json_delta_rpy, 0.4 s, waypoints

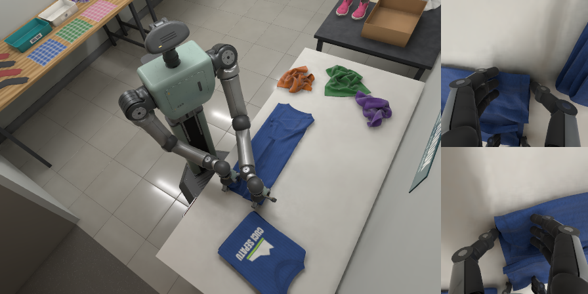R 405 -7 823, -5 13 -99, -38 92 14, 55, tips 0 -37 145, 23 36 147, 0 35 147, -23 36 146. L 570 67 822, -5 13 -99, 39 -91 -14, 55, tips 0 37 145, 23 -35 147, 0 -36 147, -23 -35 147. Base. Camera 1043 -243 2266, -51 18 -84, 53 84 -14

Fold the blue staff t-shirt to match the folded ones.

{"right": {"position": {"x": 0.0, "y": 1.5, "z": -2.7}, "rotation": {"roll": 0.3, "pitch": 0.3, "yaw": 0.1}, "grip": 0.37, "thumb": {"thumb_x": 0.0, "thumb_y": 5.3, "thumb_z": 0.0}, "index": {"index_x": 0.0, "index_y": -5.0, "index_z": 0.0}, "middle": {"middle_x": 0.0, "middle_y": -5.0, "middle_z": 0.0}, "ring": {"ring_x": 0.0, "ring_y": -5.0, "ring_z": 0.0}}, "left": {"position": {"x": -1.0, "y": 2.8, "z": -3.6}, "rotation": {"roll": 0.3, "pitch": 0.3, "yaw": 0.1}, "grip": 0.37, "thumb": {"thumb_x": 0.0, "thumb_y": -5.1, "thumb_z": 0.4}, "index": {"index_x": 0.0, "index_y": 5.0, "index_z": 0.0}, "middle": {"middle_x": 0.0, "middle_y": 5.0, "middle_z": 0.0}, "ring": {"ring_x": 0.0, "ring_y": 5.0, "ring_z": 0.0}}, "base": {"forward": 0.0, "left": 0.1, "turn_left": 0.0}}
